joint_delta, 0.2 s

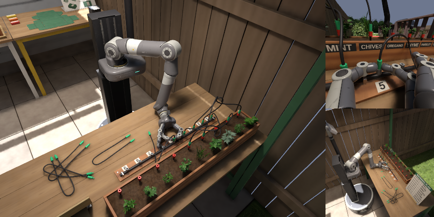R joints -35 71 -12 116 76 -103 135, 671 75 872, 97 -24 -4, -24 -97 1, 8, tips 0 -17 158, 30 94 177, 0 14 161, -30 94 176. Torso joints 799. Base. Camera 1258 -405 1873, -59 39 -70, 52 85 4

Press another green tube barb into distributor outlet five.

R498499500504503497504513t500492500i500515492m500509500r500514493 B500500500
